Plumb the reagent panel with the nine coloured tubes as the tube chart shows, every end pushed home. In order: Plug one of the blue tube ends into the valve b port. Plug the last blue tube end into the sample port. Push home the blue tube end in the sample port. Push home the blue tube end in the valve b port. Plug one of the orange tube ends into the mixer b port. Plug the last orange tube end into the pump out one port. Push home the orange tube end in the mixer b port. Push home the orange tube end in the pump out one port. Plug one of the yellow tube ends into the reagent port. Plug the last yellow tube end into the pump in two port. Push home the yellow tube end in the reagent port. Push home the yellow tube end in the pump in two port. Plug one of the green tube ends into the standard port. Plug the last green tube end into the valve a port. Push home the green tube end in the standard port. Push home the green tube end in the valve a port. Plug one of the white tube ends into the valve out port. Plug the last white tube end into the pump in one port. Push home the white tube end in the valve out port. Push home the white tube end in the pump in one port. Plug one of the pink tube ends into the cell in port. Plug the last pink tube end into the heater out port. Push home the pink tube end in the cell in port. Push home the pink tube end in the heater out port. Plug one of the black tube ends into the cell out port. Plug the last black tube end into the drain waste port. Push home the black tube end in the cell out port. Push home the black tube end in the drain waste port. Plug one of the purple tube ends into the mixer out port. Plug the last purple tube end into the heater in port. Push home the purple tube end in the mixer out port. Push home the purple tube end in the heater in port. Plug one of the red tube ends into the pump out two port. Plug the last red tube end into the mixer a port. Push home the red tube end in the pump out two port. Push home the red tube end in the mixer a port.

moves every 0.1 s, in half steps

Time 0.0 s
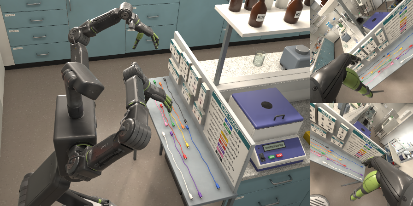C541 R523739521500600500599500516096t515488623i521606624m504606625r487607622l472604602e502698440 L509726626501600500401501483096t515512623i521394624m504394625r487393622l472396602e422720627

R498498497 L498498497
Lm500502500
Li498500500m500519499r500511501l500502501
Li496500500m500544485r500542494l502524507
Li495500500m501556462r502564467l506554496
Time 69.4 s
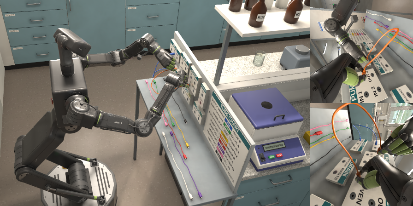C541 R572785624573563525467501594000t519536624i517558624m507545563r490543556l478542551e510790539 L552771644573564524469500595002t515465624i516442625m507455562r490458556l478458551e466788685

hold
R506502498t499517493i502483493
R500500500500500500500t500499500i500499500
R499500498t500498500i500502500
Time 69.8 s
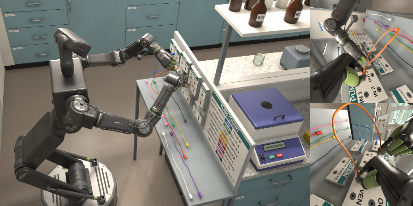C541 R572785624573563525467501594001t519535624i516558625m507545563r490543556l478542551e510790539 L552771644573564524469500595002t515465624i516442625m507455562r490458556l478458551e467788685

R496500498501500494500t500497500i500504500
R488502493505504482500
R477504491510504472500
R472504490512504465500
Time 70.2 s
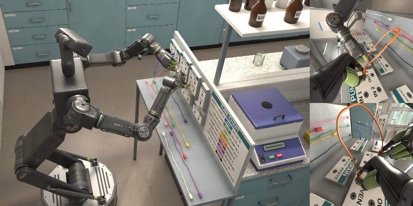C541 R571786623580554526469502595006t519532624i516562625m507545563r490543556l478542551e508795535 L553771644573564524469500595002t515465624i516442625m507455562r490458556l478458551e467788685

R472506490513504462500t499498500m500499503r500498502l500499502
R473506492511504463500t498498500m500500504r500499504l500499503
R477506494510504469500t497498501i500501501m499499508r500497505l501498506
R485502496506502481500i499501501r500499506l500499504
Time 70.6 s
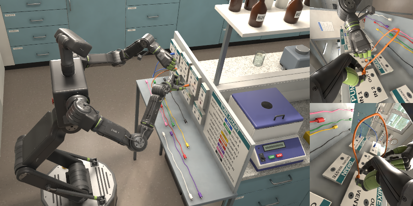C541 R566786621592529527472502596008t517531624i516563625m507544567r490541559l478540554e503807528 L552771644573564524469500595002t515465624i516442625m507455562r490458556l478458551e466788685

Rt498499500m500501504
Rm500500502r500500504l500500502
Rm500500502
Rm500500502r500500502
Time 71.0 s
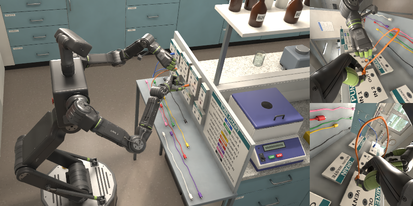C541 R565786621593526527472501596009t516530624i515563626m506544572r490540565l478540557e502808527 L553771644573564524469500595002t515465624i516442625m507455562r490458556l478458551e466788685

Rm500500502l500500502
Rm500500502r500500501
R497496499
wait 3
R502500503t500504500i501494500
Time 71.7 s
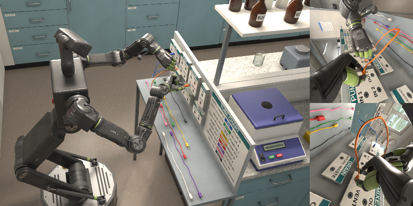C541 R565786621593526527472501596009t516530624i515563626m506544574r490540566l478540559e502808527 L553771644573564524469500595002t515465624i516442625m507455562r490458556l478458551e466788685

R506504505
Ri501494500
R500500500t499504500
hold
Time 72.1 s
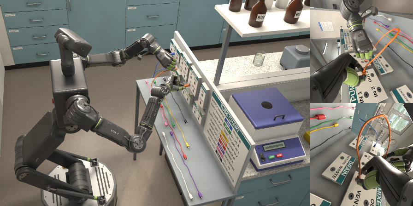C541 R566787622593526527472501596001t515534624i516557626m506544574r490540566l478540559e502808528 L553771644573564524469500595002t515465624i516442625m507455562r490458556l478458551e466788685

Ri501496499
R503494501t501506498i501492497m500500498r500500498l501500498
R508490502t500501500i499501500m500500501r499500500l501499500
R511492502502500499500m500500501r500500501
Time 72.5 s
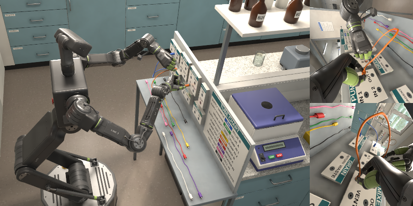C541 R567786622593526527472501596000t515536624i516555625m506544574r490540565l479539558e502807528 L552771644573564524469500595002t515465624i516442625m507455562r490458556l478458551e466788685

R516498501t500499500i500502500r500500501
Rt500504499i501496499m500500499
Rt500506498i501494498m500500497r500500497l500501498
Rl500500497
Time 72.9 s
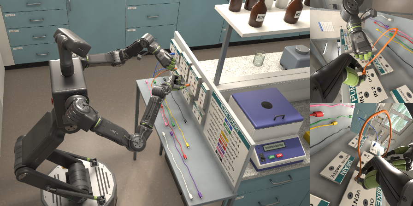C541 R567786623593525527471501596000t516536624i517554624m506544573r490540565l479539558e503807528 L552771644573564524469500595002t515465624i516442625m507455562r490458556l478458551e466788685

Rm500500497r500500497
Rm500500497r500500497l500500498
hold
R517502500m500500497r500501498l500501498
R523502501
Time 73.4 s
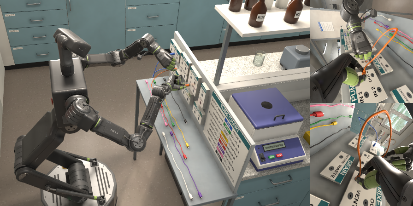C541 R568786623593526528471501596000t516536624i517553624m506544569r490540561l478539555e503807529 L552771644573564524469500595002t515465624i516442625m507455562r490458556l478458551e467788685

R524502500499502498500
R526502502
R526504502
hold
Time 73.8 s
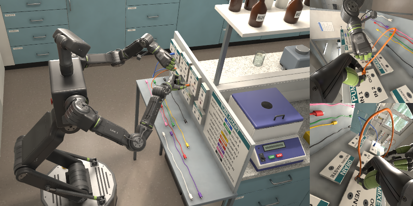C541 R568786623593525527471501596000t516535624i517553624m506544568r490541561l478540554e503806529 L552770644573564524469500595002t515465624i516442625m507455562r490458556l478458551e466788685

hold
hold
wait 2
R527504501
R530504501
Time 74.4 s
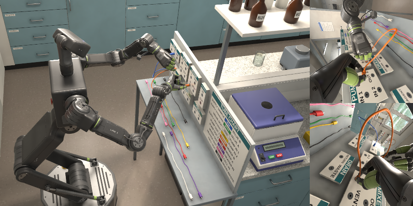C541 R568786623593525527471501596000t516535624i517553624m506544568r490541561l478540554e503806529 L552770644573564524469500595002t515465624i516442625m507455562r490458556l478458551e467788685

R530504501
hold
hold
hold
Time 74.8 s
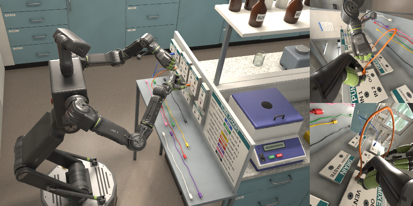C541 R569786623593525527471501596000t516536624i517553624m506544568r490541561l478540554e503806529 L552770644573564524469500595002t515465624i516442625m507455562r490458556l478458551e467788685

hold
R516502499r500501499 L526502499
R509500499t499504499i500498500r500501500l500500501 L548502499
R504500499500500500500t499498500i499505501m500499503r500500502l500500502 L550500499
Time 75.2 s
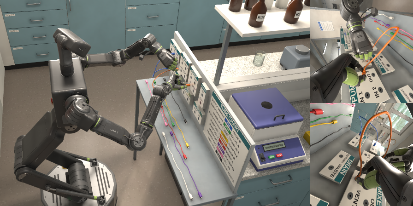C541 R569786623593525527472501596000t516536624i517554624m506544568r490541560l478540554e503806529 L557771644573564524469500595002t515465624i516442625m507455562r490458556l478458551e468787683

R499498498t499494501i499511501m500499504r499500504l501498503 L538498503
R491494497t499493501i498512501m500499504l501498503 L518496502
R481490494t499492501i498511501m500500503r500500502l501499503
R461480486t499496500i499504500m500500502r500500502
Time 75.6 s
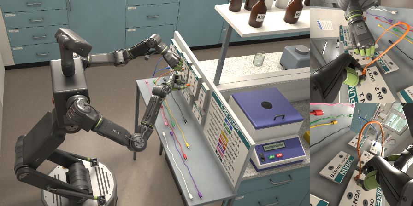C541 R567785623593525527472501596010t515529625i515565626m507543572r490541564l479538558e503806528 L563771644572565524469500595002t515465624i516442625m507455562r490458556l478458551e470784681

R444472475t500499500m500501502l500501501
R430468468499504506500i500499500r500499501l500501501e494508487
R419468463498510511500r500499501
R407472464497516517500
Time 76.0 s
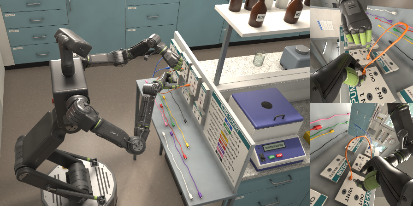C541 R553779616593529524475501597012t515528625i515566626m507544574r490540566l479539559e502808525 L562771644573564524469500595002t515465624i516442625m507455562r490458556l478458551e470785681

R404480462496522522500
R408488458496526522500
R422496449496528522500
R454512432498530518500
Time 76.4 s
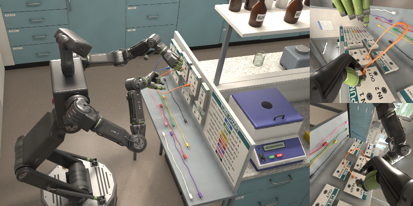C541 R534778606590543507492500600011t515528625i515565626m507544574r490540566l479539560e503806528 L562771644573564524469500595002t515465624i516442625m507455562r490458556l478458551e470785681

R484526416500532514500
R502538404502534511500
R510540401501532509500e466530436
R514540401502532506500
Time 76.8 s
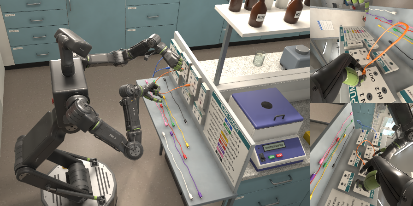C541 R533785586585551487515499599011t515528625i515565626m507544574r490540566l479539560e498810517 L562771644573564524469500595002t515465624i516442625m507455562r490458556l478458551e470785681

R515542402502534506500
R515542402501534509500
R515542402501534509500
R515542402502532506500
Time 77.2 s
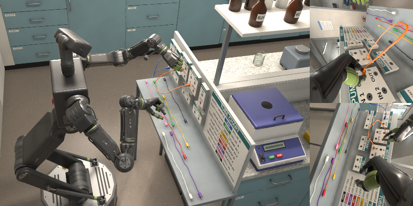C541 R536795564577555468539499592011t515528625i515565626m507544574r490540566l479539560e488814501 L562771644573564524469500595002t515465624i516442625m507455562r490458556l478458551e470785681

R514540403502532506500
R512534414502528506500
R510526433501522504500
R506516462499514503500
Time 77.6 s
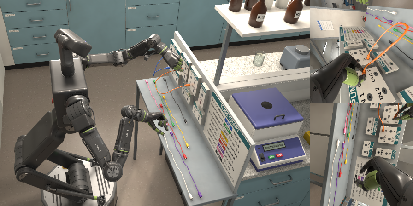C541 R539803545567559454557500582011t515528625i515565626m507544574r490540566l479539560e476813488 L562771644573564524469500595002t515465624i516442625m507455562r490458556l478458551e470785681

hold
hold
hold
hold
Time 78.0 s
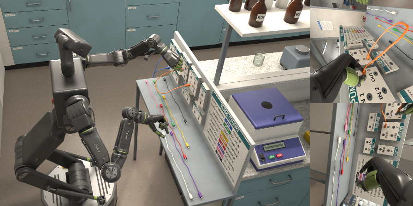C541 R539804543565559452559500581011t515528625i515565626m507544574r490540566l479539560e476813487 L562771644573564524469499595002t515465624i516442625m507455562r490458556l478458551e470785681

hold
hold
R497496502 L495496503
hold
R497498502
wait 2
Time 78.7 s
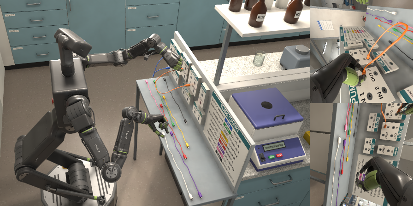C541 R539803543565559453559500581011t515528625i515565626m507544574r490540566l479539560e476813487 L562771644573564524469499595002t515465624i516442625m507455562r490458556l478458551e470784681

L503498505500504500500
L506498508500508500500
L507498507
L507498507
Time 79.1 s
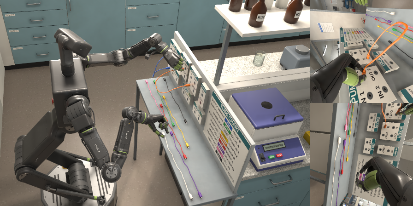C541 R539804543565559453559500581011t515528625i515565626m507544574r490540566l479539560e476813487 L563771645573564522472499596002t515465624i516442625m507455562r490458556l478458551e470784681

L506498505
L503498505
hold
L502500503
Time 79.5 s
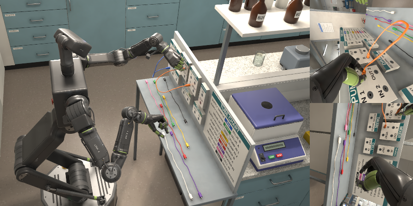C541 R539803543565559453559500581011t515528625i515565626m507544574r490540566l479539560e476813487 L564771645573565521472499596002t515465624i516442625m507455562r490458556l478458551e471783680

hold
hold
hold
L503500505
L507500507502502499500t502478492i504521491m500501501r500499501l500500501
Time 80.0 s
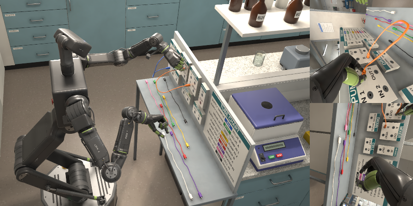C541 R539803543565559453559500581011t515528625i515565626m507544574r490540566l479539560e476813487 L564771645573565521473499596002t515465624i516442625m507455562r490458556l478458551e471783680

L510502508t503467484i506532483
L511502509499502498500t504465483i507533482m500500501
L512502511i506533481r499500499
L512504511500502500500t503466483i506534481
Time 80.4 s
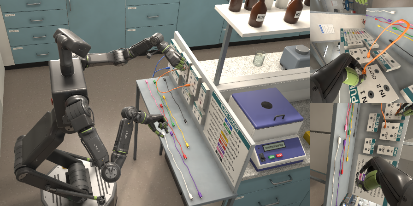C541 R539803543565559453559500581011t515528625i515565626m507544574r490540566l479539560e476813487 L565770646574564520475500597000t516463624i516442625m507455563r490457557l478458551e471783680

L512504511m500500499
hold
hold
hold
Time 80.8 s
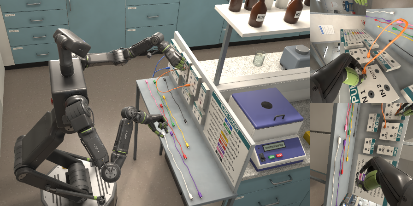C541 R539803543565559453559500581011t515528625i515565626m507544574r490540566l479539560e476813487 L565770646574564519476499597000t517463624i517442625m507455562r489457556l478458551e471782680

L505502507t501474488i504526487
L501498504500500500500t500491497i501510497
L499498503t500501500i500499500
L497498502501500494500t500503500i499497500
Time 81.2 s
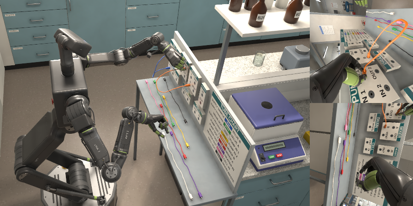C541 R539804543565559453559500581011t515528625i515565626m507544574r490540566l479539560e476813487 L565770646574564519476499597002t517465624i516441626m507455562r489457556l478458551e471782680

L487502499505498482500t500504500i500495500
L479506495507496471500
L471508493510496464500i500498500
L470510492512496460500t499502500m500501503r500501502l500500501
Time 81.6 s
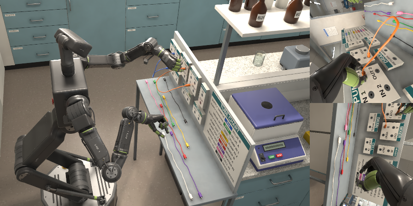C541 R539804543565559453559500581011t515528625i515565626m507544574r490540566l479539560e476813487 L562771645586545524473499596007t517469624i516437626m507455562r489457556l478458551e466791684

L472510490512496460500i499500500m500501507r501503503
L475508493508496466500m500502507r501502506l501503504
L485504496505498479500t499501500m500500504l501502506
Lm499500502
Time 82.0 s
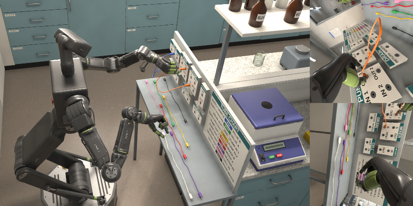C541 R539803543565559453559500581011t515528625i515565626m507544574r490540566l479539560e476813487 L558772644592525529471499596008t516470624i516437626m507457569r490460562l478461556e459802686

L497498499m499500502r500500502
Lr500500502l500500502
L498498501t499496500i500505500m500500504r500500504
L502496506
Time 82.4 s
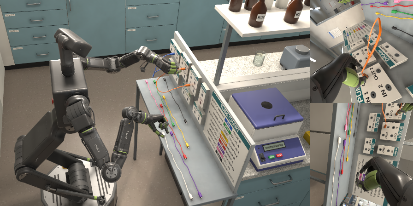C541 R539804543565559453559500581011t515528625i515565626m507544574r490540566l479539560e476813487 L558772644592526528471499596006t515469624i516438626m506457572r490460565l478461559e459802686

L505494507499498498500t500496500i501506500l501500501
L503496505t500496501i500503500
Lt500501500
L498498501t501496499i501506498r500500499l500500499
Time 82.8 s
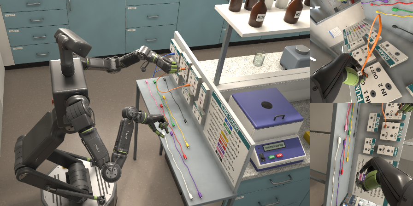C541 R539804543565559453559500581011t515528625i515565626m507544574r490540566l479539560e476813487 L559771645592525529470500595001t515466625i516443626m506457574r490460566l479461560e459802686

Lt500498500i500501500l500501500
L504498502
L508500502t500501500i500499500
L512502504t500495498i501506498m500500499l500499499
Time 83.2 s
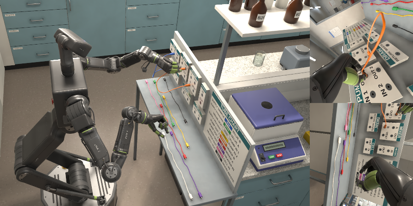C541 R539803543565559453559500581011t515528625i515565626m507544574r490540566l479539560e476813487 L560772644592525529470500595000t515464625i516444625m506457574r490460566l479462560e460802686

L513502508t500493498i501507498m500500497r500500497l500500498
Lt500493498l501500497
Lm500500497l501500497
Li501506498m500500497r500500497
Lm500500497l500500498
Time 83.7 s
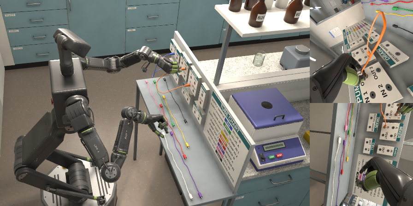C541 R539803543565559453559500581011t515528625i515565626m507544574r490540566l479539560e476813487 L561772644592525529471500596000t515464624i516446625m506457569r491460562l479461556e460802685

Lt500494499i501504499m500500497r499500497l500499498
L510502510t500496499i500503499m500499498r499499498
L516502513
L522502514i500502499m500500501r500499501l500500501
L525502515t499497499i500501500
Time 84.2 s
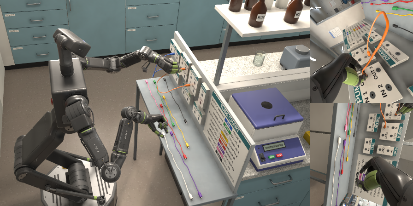C541 R538803543565559453559500581011t515528625i515565626m507544574r490540566l479539560e476813487 L561772644593525528471500596000t516465624i516446625m506456567r490459560l479460554e460801685

L526504516t499494499i500503500m500501502r500500502
Lt500492498i501506498m500500501r500499500
Lt500492498m500500499r500499499l500499499
Lt500493498m500499498r500499498l500499498
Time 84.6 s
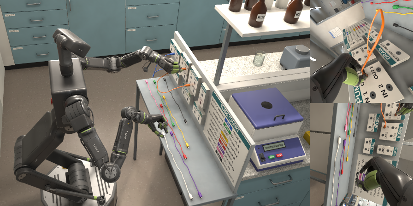C541 R538803543565559453559500581011t515528625i515565626m507544574r490540566l479539560e476813487 L562772645593525528471500596000t516464624i516446625m506456568r490458560l478460555e461801685

Lt500494499i501504499
hold
Ll501500500
L512504511t499497499i500502499m500501501r500501501l501500501
L507502507t499502500i499496500m500500502r500500503l500500503
L503500505500500500500t499506500i499492500m500501507r500502506l500501505
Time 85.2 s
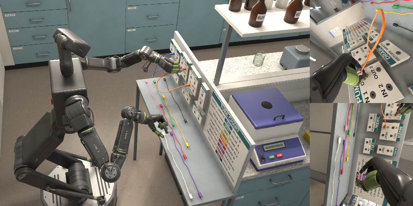C541 R539803543565559453559500581011t515528625i515565626m507544574r490540566l479539560e476813487 L562772645592525529470500596000t516465624i517445625m506456568r490459560l479459554e461801685

L498498501t499506500i499491500r500501505
L490494500t499506500i499491500m500501504l501501503
L478490496i499496500m500500501r500500502l500500501
L459480494t500501500i500499500l500501501
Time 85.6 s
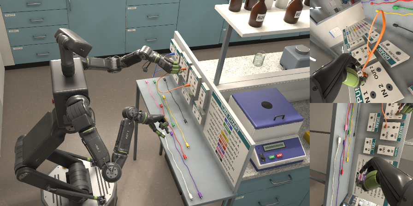C541 R540804544565559452559500581011t515528625i515565626m507544574r490540566l479539560e476813487 L561771644593525529471500596010t515471624i516435625m506457574r490460565l479460559e460801686

L441472492t500499500i500501500
L426468490498496504500t500499500
L413468487497492509500
L405472482494484516500e511484498
